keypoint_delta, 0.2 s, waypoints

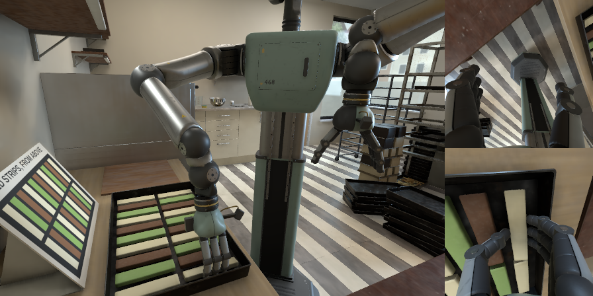R -20 445 489, 9 98 -20, 38 -22 -90, 27, tips 0 -23 145, 23 21 147, 0 21 146, -23 22 146. L 330 196 587, 0 100 0, -96 0 27, 126, tips 0 76 145, 23 -74 147, 0 -74 147, -23 -74 147. Base. Camera 472, 0 27 96, 100 -2 0

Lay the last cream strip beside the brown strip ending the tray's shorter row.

R500501500504497486493503512t500503499i500498500m500498499r500499499 L500500500 B500500500
